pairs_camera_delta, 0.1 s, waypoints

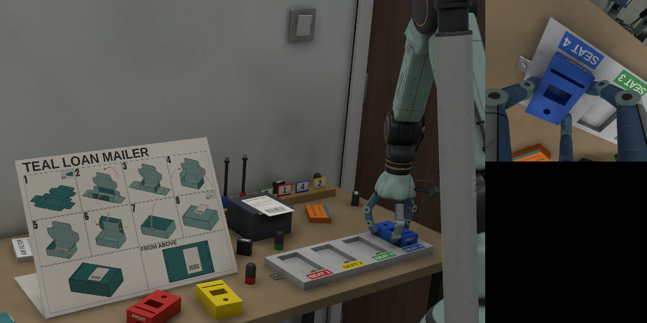R 349 165 1741, -5 95 30, -82 13 -56, 64, tips 0 -48 147, 30 19 146, -32 19 146. Base. Camera 702, 5 -95 -30

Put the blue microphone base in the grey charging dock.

position x=+0 y=+5 z=+2 rotation rx=-0.6 ry=+0.4 rz=+0.4 grip=-15 thumb thumb_x=+0 thumb_y=+16 thumb_z=-2 index index_x=-4 index_y=-12 index_z=-3 middle middle_x=+3 middle_y=-9 middle_z=-2
